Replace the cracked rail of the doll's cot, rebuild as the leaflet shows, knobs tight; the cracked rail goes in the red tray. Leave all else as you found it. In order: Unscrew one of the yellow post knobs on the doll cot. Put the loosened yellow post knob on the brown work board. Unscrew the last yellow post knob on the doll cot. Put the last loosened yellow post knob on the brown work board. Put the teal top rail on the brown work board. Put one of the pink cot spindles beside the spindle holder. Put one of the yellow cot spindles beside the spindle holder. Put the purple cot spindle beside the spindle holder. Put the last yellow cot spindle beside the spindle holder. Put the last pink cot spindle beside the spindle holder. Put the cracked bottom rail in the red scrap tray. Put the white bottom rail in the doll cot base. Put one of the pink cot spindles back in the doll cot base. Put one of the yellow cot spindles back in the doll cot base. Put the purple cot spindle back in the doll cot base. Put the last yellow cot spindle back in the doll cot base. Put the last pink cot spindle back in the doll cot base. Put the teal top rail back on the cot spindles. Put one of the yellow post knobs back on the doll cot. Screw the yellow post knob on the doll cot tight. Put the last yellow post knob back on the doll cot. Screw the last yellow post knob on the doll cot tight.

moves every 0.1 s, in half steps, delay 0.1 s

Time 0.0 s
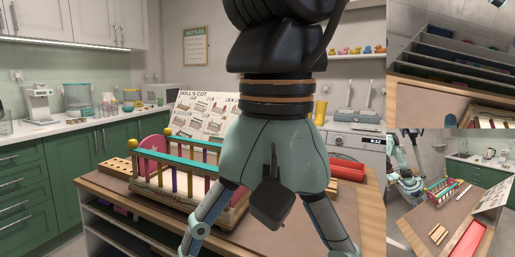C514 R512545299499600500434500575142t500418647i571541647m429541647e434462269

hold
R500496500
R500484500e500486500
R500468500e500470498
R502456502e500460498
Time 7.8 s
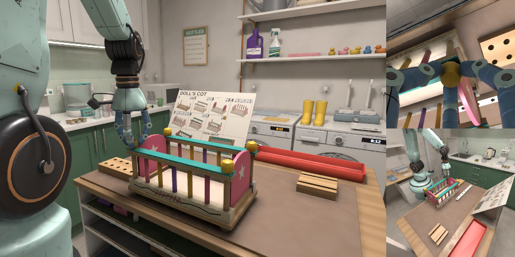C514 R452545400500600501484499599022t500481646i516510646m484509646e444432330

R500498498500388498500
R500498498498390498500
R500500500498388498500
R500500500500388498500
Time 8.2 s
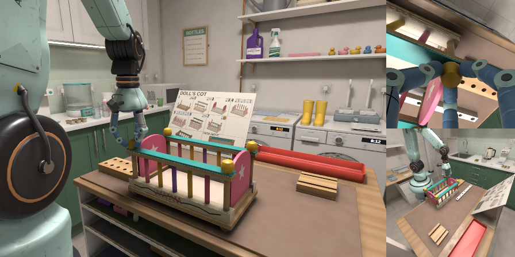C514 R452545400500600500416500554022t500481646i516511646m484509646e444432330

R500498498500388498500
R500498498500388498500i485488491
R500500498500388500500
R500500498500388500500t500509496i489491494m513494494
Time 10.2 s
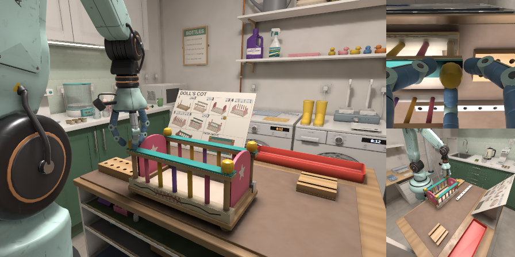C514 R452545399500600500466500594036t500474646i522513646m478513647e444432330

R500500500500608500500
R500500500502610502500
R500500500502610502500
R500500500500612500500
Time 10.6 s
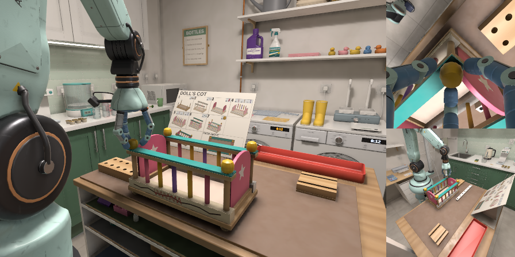C514 R452545399500600500545500589036t500474646i522513646m478513647e444432330

R500500500500612500500
R500500500500610502500
R500498500500612502500
R500500500500610500500
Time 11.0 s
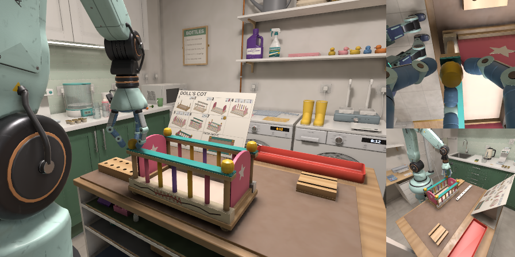C514 R452545399500600500596500526036t500474646i522513646m478513647e444432330

R500500500500612500500
R500500500502610502500t500505500i496498500m504497500
R500500500502612500500
R500500500500610500500t500505500i496498500m504497500
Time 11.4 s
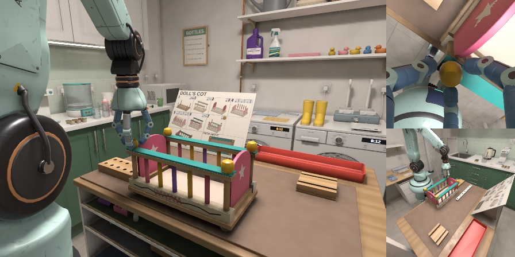C514 R452545399500600500585500447034t500475646i522513646m478513647e444432330

R500500500500608502500t500505500i496497500m505497500
R500500500500596502500t500499500i496497500m505498500
R500500500500518500500t500499500i500500499m505497500
R500500500500434498500t500506498i494497497m505496497
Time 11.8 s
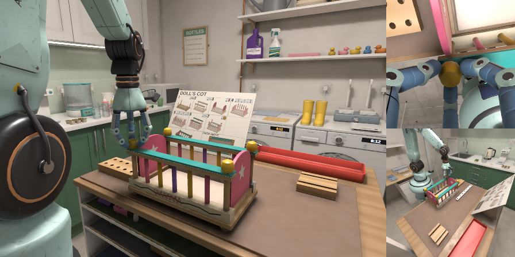C514 R452545399500600500522500402025t500479647i518510647m483510647e444432330

R500500500500396498500t500512496i488493494m511493493
R500500502500388500500t500515494i483489491m516491490
R500498500500388500500i484489491m516492491
R500498500500390498500
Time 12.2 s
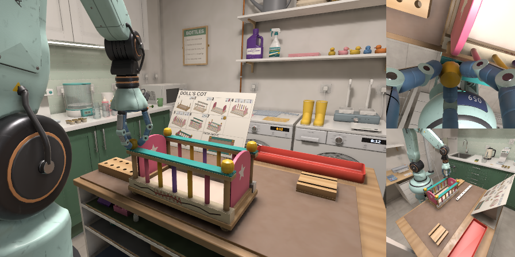C514 R452546399500600500576500435022t500481647i516511646m484509646e444432330

R500498500500390498500m516492491
R500498500500388500500
R500498500498386500500
R500498500498388498500
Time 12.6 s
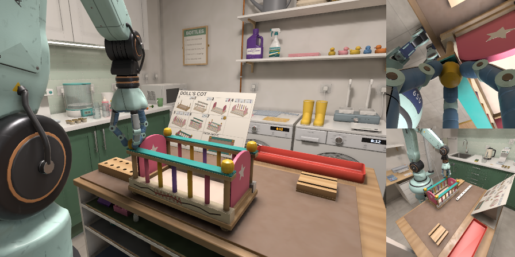C514 R452546400500600501599500511022t500481646i516511646m484509646e444432330

R498498500500390498500
R498498498500388500500
R500498498500388500500
R500498500500388498500i486488492
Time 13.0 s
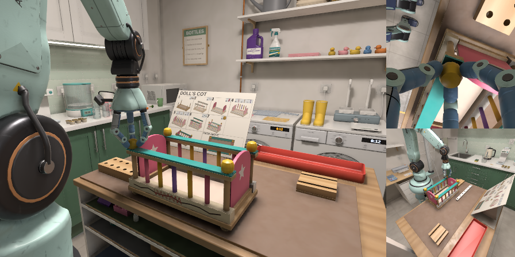C514 R452545400500600500558500581022t500481646i516511646m484509646e444432330

R500498498500388498500
R500498498500388498500
R500498498500388498500
R500498498500388498500
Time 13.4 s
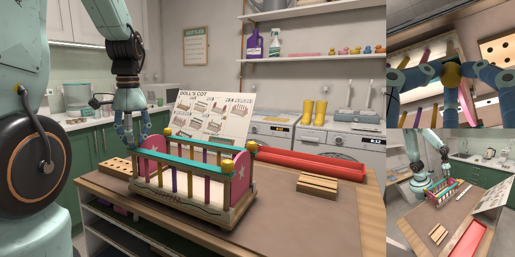C514 R452545400500600500478499598022t500481646i516511646m484509646e444432330

R500498498500388498500
R500498498500390498500i485487491m517492491
R500498498500386498500
R500500498500386498500
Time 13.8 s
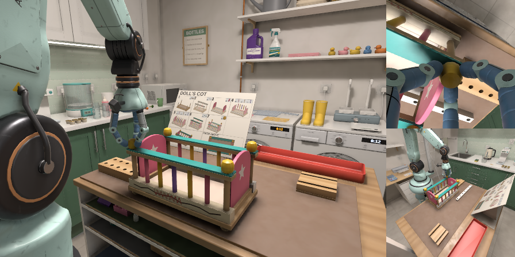C514 R452545400500600500413500549022t500481646i516511646m484509647e444432330

R500500498500388498500
R500498498500388498500
R500498498500390498500
R500500498500388498500t500509496i489491494m513495494
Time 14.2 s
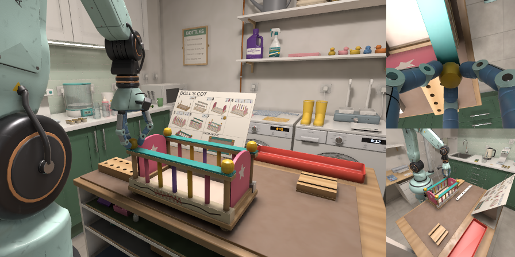C514 R452545400500600500405500468021t500481646i516511646m484509647e444432330

R500500498500390500500t500503499i496497498m505498498
R500500498500396500500t500499500i501501500m499501500
R500500500500434500500t500497500i503502500m497502500
R500500500500476500500t500496500i504502500m496503500
